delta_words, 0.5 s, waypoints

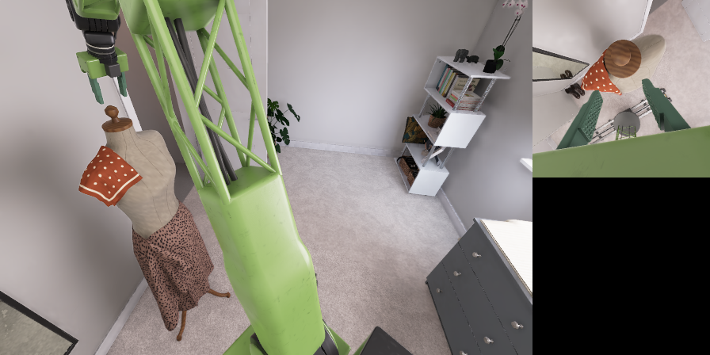R -492 261 728, -30 94 18, 53 0 85, 66. Base. Camera 1904, 0 63 78, 100 0 0

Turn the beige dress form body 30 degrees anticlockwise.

R right 68 up 14 near 68 cw 1 close 1 B500500500
